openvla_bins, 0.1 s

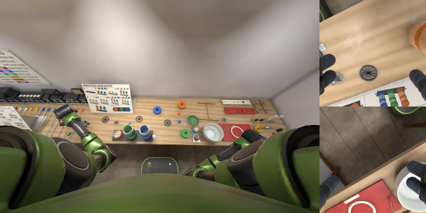R 519 302 698, 0 50 86, -88 -42 24, 88, tips 0 -53 145, 12 52 147, -12 52 147. L -598 115 819, 1 50 86, -86 -43 26, 96, tips 0 57 145, 12 -56 147, -12 -55 147. Base. Camera 968, 0 -51 -86

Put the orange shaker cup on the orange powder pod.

128 128 128 128 128 128 179 128 128 128 128 128 128 128 128 128 109 127 131 128 124 121 194 128 128 128 128 128 128 128 128 128 128 128 128
